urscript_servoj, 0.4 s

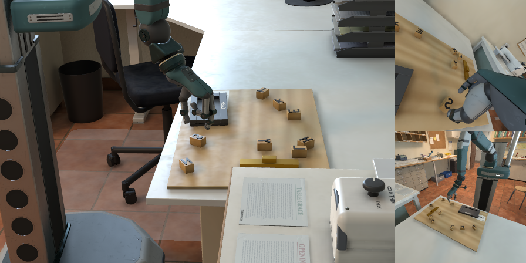R joints 38 50 128 -33 -4, 414 -260 72, -5 -2 -100, 82 -57 -3, 28, tips 15 17 124, 15 77 125, 6 43 74. Torso joints 692. Base. Camera 452 -1701 732, -2 90 -43, 100 1 -4
servoj([0.6627, 0.8661, 2.2402, -0.5820, -0.0698])
rq_move(181)
set_thumb([0.015, 0.017, 0.124])
set_index([0.015, 0.077, 0.125])
set_middle([0.006, 0.043, 0.074])
set_torso([0.692])
set_base([0.000, 0.000, 0.0000])

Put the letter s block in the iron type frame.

servoj([0.6692, 0.9517, 2.1993, -0.6251, -0.0121])
rq_move(180)
set_index([0.015, 0.076, 0.125])
set_middle([0.006, 0.043, 0.073])
set_base([0.000, 0.000, -0.0003])
